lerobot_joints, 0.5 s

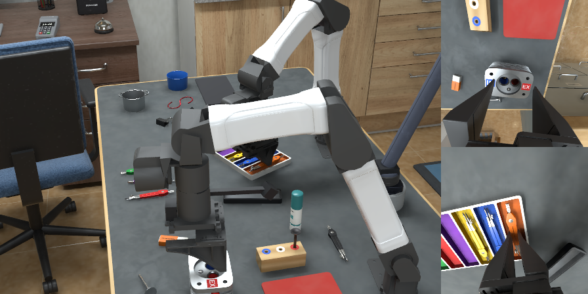R joints 35 5 123 53 90 1, 248 -171 21, 0 -1 -100, -55 83 -1, 12. L joints 1 26 73 82 92 0, 399 298 121, -1 3 -100, 1 100 3, 75. Camera 451 1118 815, -6 -86 -50, -100 7 -1
{"right_j1.pos": 34.6, "right_j2.pos": 5.2, "right_j3.pos": 122.7, "right_j4.pos": 52.7, "right_j5.pos": 90.3, "right_j6.pos": 1.0, "right_grip.pos": 17, "left_j1.pos": 1.1, "left_j2.pos": 25.9, "left_j3.pos": 72.7, "left_j4.pos": 82.2, "left_j5.pos": 91.6, "left_j6.pos": 0.5, "left_grip.pos": 100}

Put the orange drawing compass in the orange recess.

{"right_j1.pos": 34.6, "right_j2.pos": 5.7, "right_j3.pos": 123.3, "right_j4.pos": 51.6, "right_j5.pos": 90.3, "right_j6.pos": 1.0, "right_grip.pos": 37, "left_j1.pos": 1.1, "left_j2.pos": 25.9, "left_j3.pos": 72.7, "left_j4.pos": 82.2, "left_j5.pos": 91.6, "left_j6.pos": 0.5, "left_grip.pos": 100}
